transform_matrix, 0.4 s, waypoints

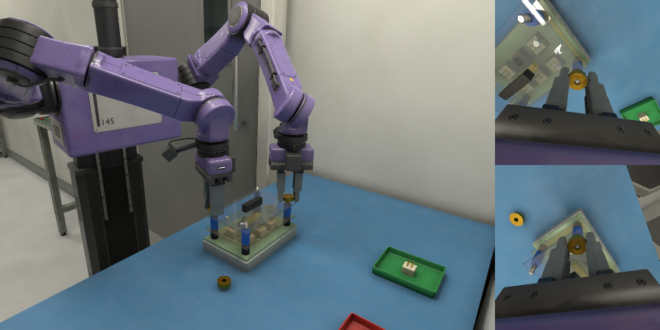R 502 17 111, 0 0 -100, -97 26 0, 27. L 569 185 111, 0 -1 -100, 63 78 0, 26. Base. Camera 1048 -372 457, -70 62 -35, 66 75 1
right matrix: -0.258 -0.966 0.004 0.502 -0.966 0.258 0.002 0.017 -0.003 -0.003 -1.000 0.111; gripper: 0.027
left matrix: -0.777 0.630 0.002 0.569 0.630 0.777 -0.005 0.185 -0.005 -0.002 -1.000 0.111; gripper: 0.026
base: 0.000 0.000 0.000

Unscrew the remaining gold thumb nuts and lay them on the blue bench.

right matrix: 0.711 -0.704 0.001 0.502 -0.704 -0.711 0.004 0.017 -0.002 -0.003 -1.000 0.111; gripper: 0.000
left matrix: -0.930 -0.367 0.002 0.569 -0.367 0.930 -0.002 0.185 -0.001 -0.003 -1.000 0.111; gripper: 0.000
